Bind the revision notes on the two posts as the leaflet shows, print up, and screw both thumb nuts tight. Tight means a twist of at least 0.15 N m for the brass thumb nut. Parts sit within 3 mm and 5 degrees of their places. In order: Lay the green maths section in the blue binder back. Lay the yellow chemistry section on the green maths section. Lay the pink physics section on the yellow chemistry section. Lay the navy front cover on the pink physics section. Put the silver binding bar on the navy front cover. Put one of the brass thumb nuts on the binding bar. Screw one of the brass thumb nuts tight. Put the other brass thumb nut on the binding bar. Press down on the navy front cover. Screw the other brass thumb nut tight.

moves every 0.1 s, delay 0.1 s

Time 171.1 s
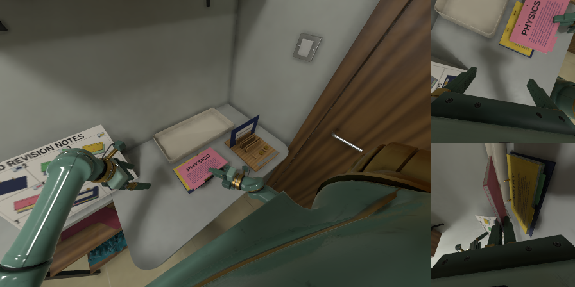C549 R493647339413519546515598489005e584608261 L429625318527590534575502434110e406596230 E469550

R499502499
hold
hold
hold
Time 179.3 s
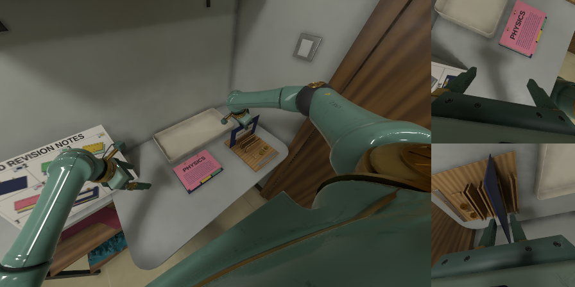C549 R541635399532591525438500579029e570555340 L429625318527590534575502434110e406596230 E469550

hold
hold
hold
hold
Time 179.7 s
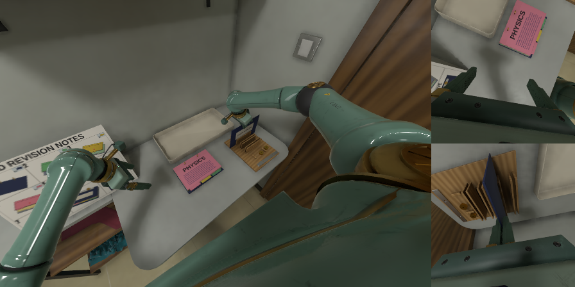C549 R541635400532591525438500579002e570555340 L429625318527590534575502434110e406596230 E469550

hold
R500489499
R500478500
R500466500
R500460499
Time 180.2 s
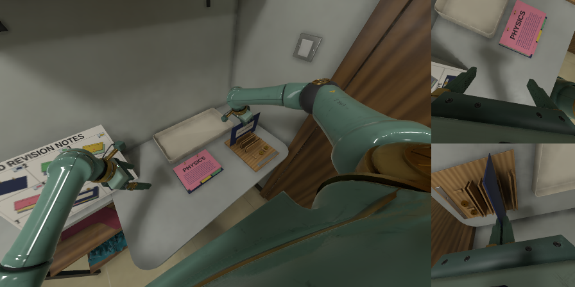C549 R541629399532591525438500579002e571553340 L429625318527590534575502434110e406596230 E469550

R500458499
R499462498500500500500
R496469494501500501500
R493475491
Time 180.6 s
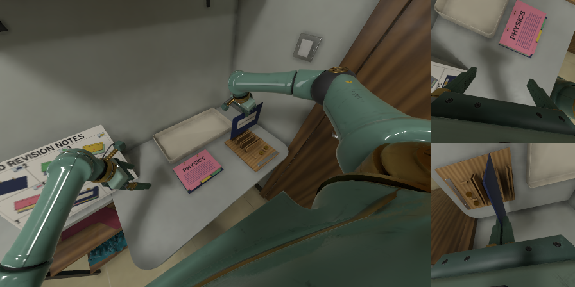C549 R541613399531591526438499578002e576546340 L429625318527590534575502434110e406596230 E469550

R490482488502502503500
R488487486503504506500e508491498
R486491484505507510500e512492496
R485495483507511513500
